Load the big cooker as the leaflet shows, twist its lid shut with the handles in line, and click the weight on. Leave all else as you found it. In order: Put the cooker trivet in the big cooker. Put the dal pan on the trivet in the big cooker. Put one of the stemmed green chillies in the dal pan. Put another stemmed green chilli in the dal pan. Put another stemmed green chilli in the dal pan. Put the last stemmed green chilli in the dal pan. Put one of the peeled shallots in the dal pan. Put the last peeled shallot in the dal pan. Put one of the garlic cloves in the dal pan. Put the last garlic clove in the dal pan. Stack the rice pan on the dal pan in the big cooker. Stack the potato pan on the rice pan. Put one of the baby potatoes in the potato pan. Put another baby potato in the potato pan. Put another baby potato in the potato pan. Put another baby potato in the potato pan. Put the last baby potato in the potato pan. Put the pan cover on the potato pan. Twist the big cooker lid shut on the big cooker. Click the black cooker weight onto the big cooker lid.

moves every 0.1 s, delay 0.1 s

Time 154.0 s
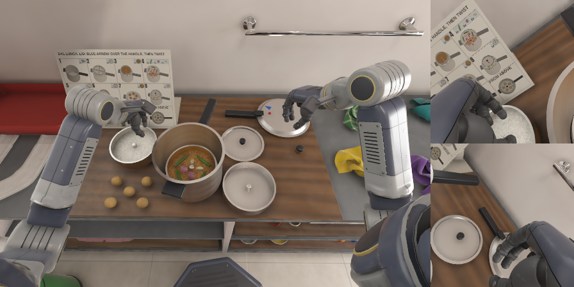C555 R555609348500600500461500592016t515531625i524562625m506562626r490541566l479539560e593613278 L442628357504600498500498400013t515473624i515433626m506457574r490460566l479461559e411615269 E492554

L467533513500501502500
L471530511500500502500
L477524508500500502500
L483517505
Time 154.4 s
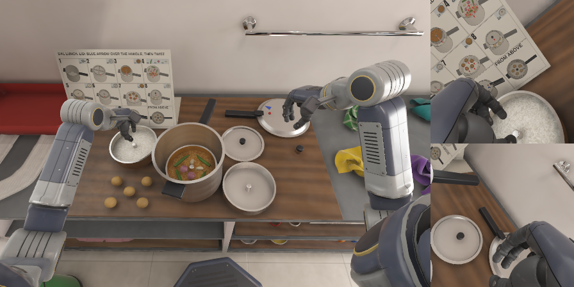C555 R555609348500600500461500592016t515531625i524562625m506562626r490541566l479539560e593613278 L427643363501600497499497400013t515473624i515433626m506457574r490460566l479461559e410616265 E491554

L491509503
hold
hold
hold
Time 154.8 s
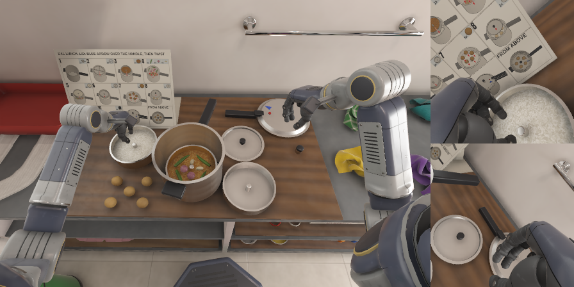C555 R555609348500600500461500592016t515531625i524562625m506562626r490541566l479539560e593613278 L425646364500600498499498400013t515473624i515433626m506457574r490460566l479461559e410616265 E492554

hold
hold
L500507499
L500515500
L500521500e502502498
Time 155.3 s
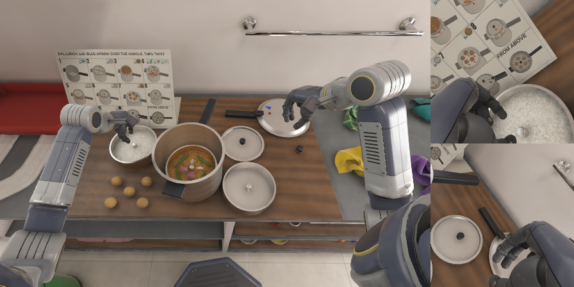C555 R555609348500600500461500592016t515531625i524562625m506562626r490541566l479539560e593613278 L425647364500600498499498400013t515473624i515433626m506457574r490460566l479461559e411617265 E491554

L500523500
L499521500
L500517499
L500512499
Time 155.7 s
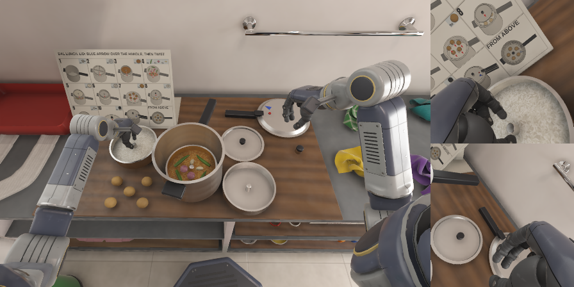C555 R555609348500600500461500592016t515531625i524562625m506562626r490541566l479539560e593613278 L424657364500600497499497400013t515473624i515433626m506457574r490460566l479461559e412618263 E491554

L500508499
L500504499
hold
hold
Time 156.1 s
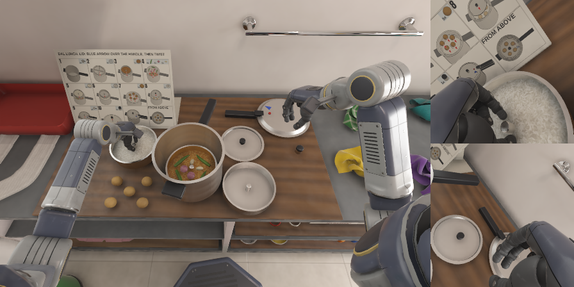C555 R555609348500600500461500592016t515531625i524562625m506562626r490541566l479539560e593613278 L424660365500600498499498400013t515473624i515434625m506457574r490460566l479461559e413619263 E491554

Lt500496500i500504500
Lt500495500i500504500
Lt500495500i500504500
Lt500501500i500505500
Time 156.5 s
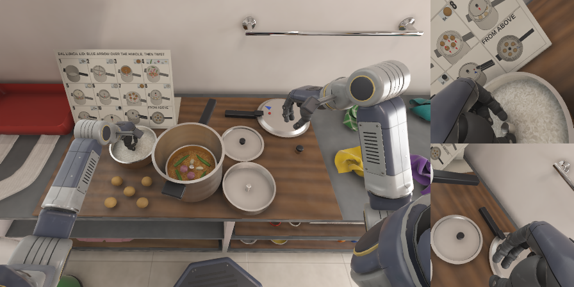C555 R555609348500600500461500592016t515531625i524562625m506562626r490541566l479539560e593613278 L424660365500600499499499400010t515471625i515436626m506457574r490460566l479461559e413619263 E491554

Li500506500
Li501506500
Lt500499500i501507500
Li501507500
